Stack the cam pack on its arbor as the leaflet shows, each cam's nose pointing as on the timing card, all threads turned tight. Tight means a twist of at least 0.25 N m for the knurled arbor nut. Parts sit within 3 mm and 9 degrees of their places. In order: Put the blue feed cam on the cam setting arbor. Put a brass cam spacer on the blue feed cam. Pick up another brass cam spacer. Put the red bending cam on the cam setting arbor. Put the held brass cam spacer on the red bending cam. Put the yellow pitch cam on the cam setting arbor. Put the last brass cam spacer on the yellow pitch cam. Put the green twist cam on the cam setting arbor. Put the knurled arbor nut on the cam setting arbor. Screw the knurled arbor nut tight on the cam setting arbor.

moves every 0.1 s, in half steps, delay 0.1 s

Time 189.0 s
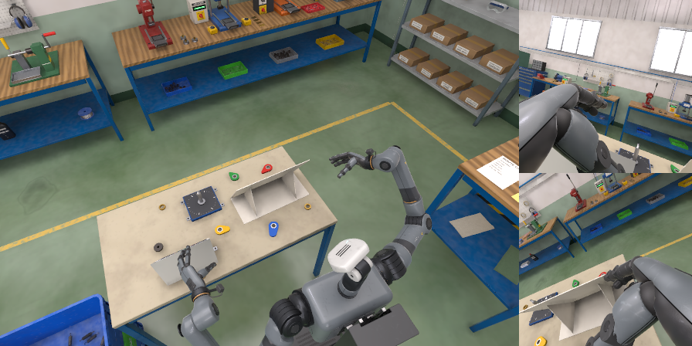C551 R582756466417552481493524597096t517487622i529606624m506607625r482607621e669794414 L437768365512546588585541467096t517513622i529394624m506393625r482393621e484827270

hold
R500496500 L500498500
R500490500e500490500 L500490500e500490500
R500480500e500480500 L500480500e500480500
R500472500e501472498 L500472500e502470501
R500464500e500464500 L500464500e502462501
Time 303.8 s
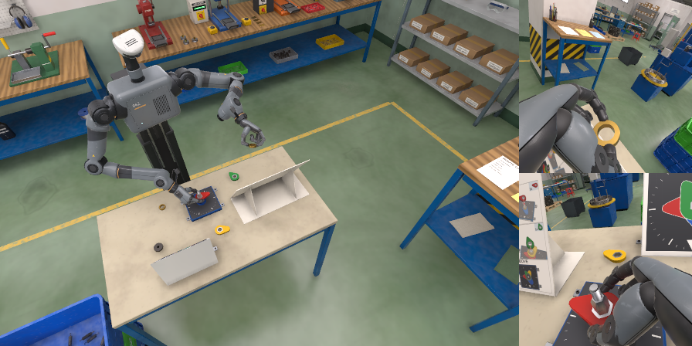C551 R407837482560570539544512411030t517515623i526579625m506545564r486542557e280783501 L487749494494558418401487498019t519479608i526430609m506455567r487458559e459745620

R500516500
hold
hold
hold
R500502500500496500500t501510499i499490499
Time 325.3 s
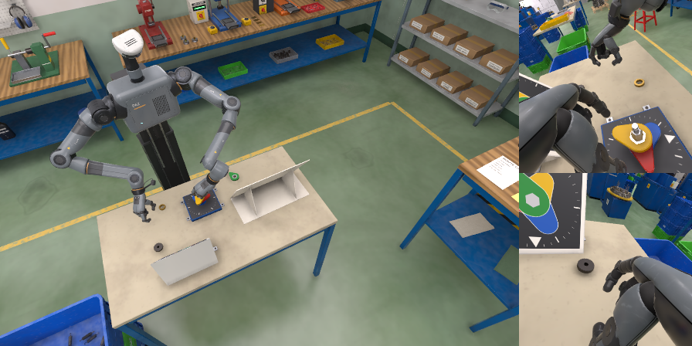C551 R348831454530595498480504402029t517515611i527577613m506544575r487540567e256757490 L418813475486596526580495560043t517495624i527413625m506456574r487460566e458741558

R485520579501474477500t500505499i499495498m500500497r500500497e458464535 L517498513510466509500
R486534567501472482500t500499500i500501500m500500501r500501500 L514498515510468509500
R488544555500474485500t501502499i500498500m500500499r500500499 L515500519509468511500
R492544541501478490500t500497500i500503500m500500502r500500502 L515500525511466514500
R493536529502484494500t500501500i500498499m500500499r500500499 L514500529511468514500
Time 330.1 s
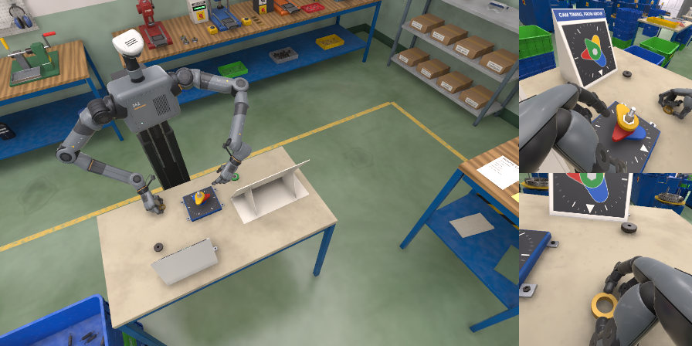C551 R350856478546588511512506401019t518521607i526570608m506544568r487541560e252764504 L435811497435574517513488598043t517494624i527413625m506456575r487460566e467737593

R499482498m500500497r500501497
R500466500t500504499m500500497
R500456500t501502499i500496499
R504438501r500501500e487466479
R515426500t501501499m500500501r500501501e490462472
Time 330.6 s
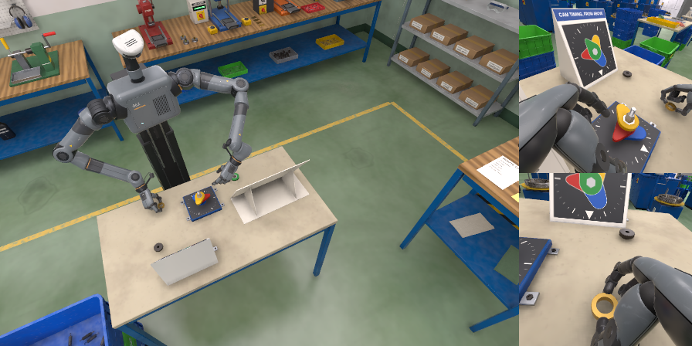C551 R350849477546588511512506401019t517522608i526570609m506544564r487541557e249760503 L435811496435574517513488598043t517494624i527413625m506456575r487460566e467737593

R538424499t500502499e504482472
R563430500i500495498e522512475
R582444506t500503499i499494498e540540479
R590456513t501504499m500501499r500500499e556558481
R593462516t501505499i500493498e568562483
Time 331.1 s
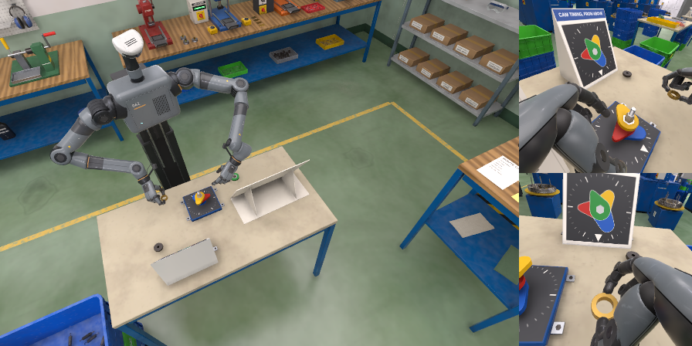C551 R363831478546588511512506401019t517522607i526570609m506544565r487542558e253760496 L435811496435574517513488598043t517494624i527413625m506456575r487460566e467737593

R593460516t501504499m500501498e574560483
R591454511t501502499i500496499m500500499e579552482
R588452508m500499501r500500501e582546483
R584466505e584540486
R580486503e583534489
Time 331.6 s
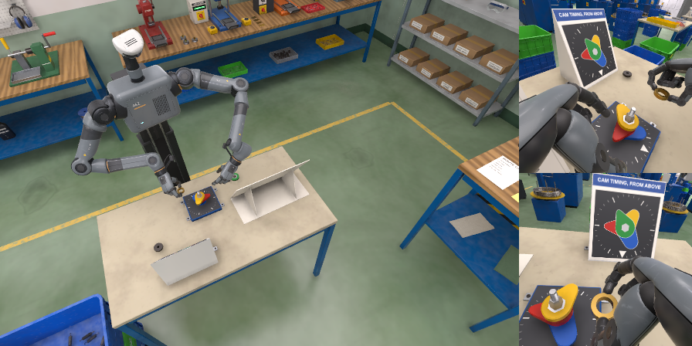C551 R388819481546588511511506401019t517521608i526570609m506545564r486542557e273775492 L435811496435574517513488598043t517494624i527413625m506456575r487460566e467737593

R565502501t500501499m500500501r500500501e567524493
R546508499t500502499
R523508501t500503499i499494498
Rt501504499m500500499r500500499
Rt501503499r500500498
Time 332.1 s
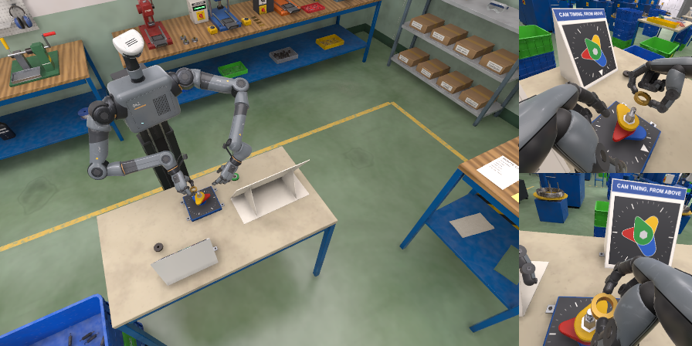C551 R403819481545589511511506401019t517521608i526570609m506544566r487542559e289781490 L435811496435574517513488598043t517494624i527413625m506456575r487460566e467737593

R498498499t501501500i500496499r500500499
Rm500500501r500500501
hold
R508506502502500499500
R522518504504500495500
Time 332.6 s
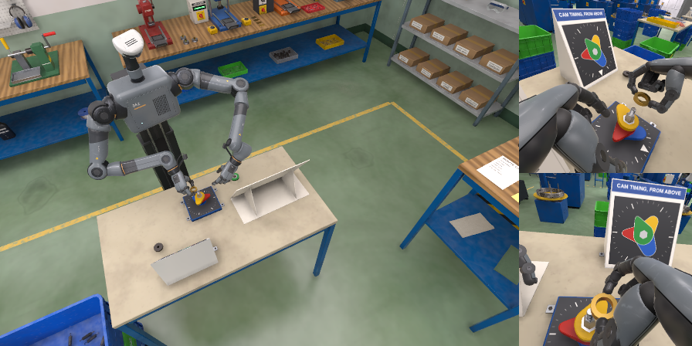C551 R403819481546588511511506401020t518521608i526570609m506544566r487542558e289781490 L435811496435574517513488598043t517494624i527413625m506456575r487460566e467737593

R525528506504500493500
R518536503
R508536502t500503498
R500528500t500502499
R498522501e498498499
